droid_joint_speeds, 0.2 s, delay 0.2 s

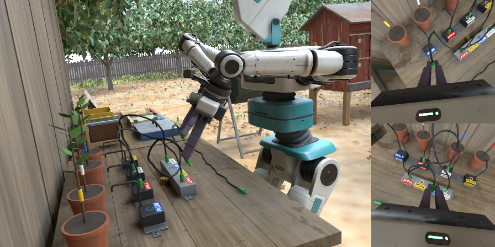R joints 119 9 -117 112 -115 65 106, 514 11 975, 67 7 -74, 11 -99 1, 13. L joints 103 52 -98 71 -73 68 -22, 637 323 1004, 37 -30 -88, -62 -78 1, 13. Torso joints 337. Base. Camera 944 1036 1266, -39 -89 -23, -91 41 -9

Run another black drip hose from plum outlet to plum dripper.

[-0.34, -0.51, -0.32, -0.32, -0.49, 0.48, 0.78, 1.00, -0.63, -0.21, 0.29, -0.37, 0.33, -0.81, -0.58, 1.00, 0.002, 0.000, 0.000, 0.00]
